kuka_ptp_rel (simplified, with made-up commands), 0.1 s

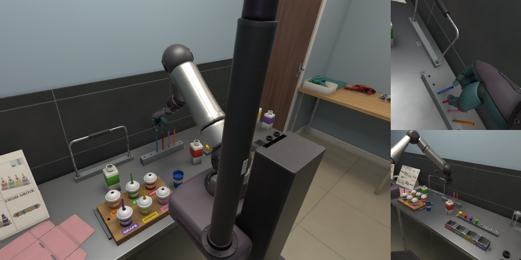R joints 2 52 -28 87 -100 -48 73, 624 -105 204, 0 0 -100, 85 52 0, 12, tips 15 28 124, 15 66 126, 6 43 74, -10 40 66, -21 39 59. Torso joints 815. Base. Camera -253 426 828, 64 -57 -52, -64 -77 5

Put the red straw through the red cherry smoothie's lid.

PTP_REL {A1 0.81, A2 1.41, A3 0.08, A4 -1.78, A5 0.18, A6 -0.14, A7 0.14}
GRIP(12.4)
